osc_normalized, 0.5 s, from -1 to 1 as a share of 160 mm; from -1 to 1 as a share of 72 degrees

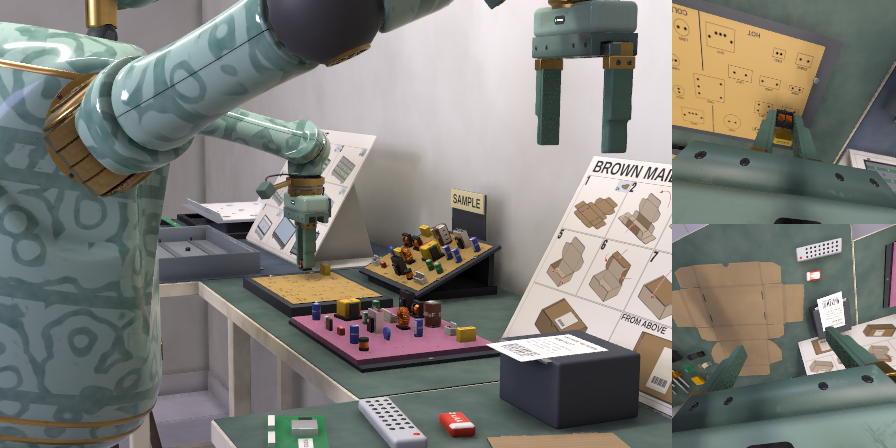R 508 -425 322, 0 0 -100, 0 100 0, 110. L 473 471 52, 0 0 -100, -10 99 0, 23. Base. Camera 26 -1262 374, 28 95 -14, 96 -28 0

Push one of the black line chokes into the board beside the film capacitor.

[0.000, 0.000, 0.000, 0.000, 0.000, 0.000, -1.00, -0.004, 0.044, -0.014, 0.000, 0.000, 0.000, 0.99, 0.000, 0.000, 0.000]
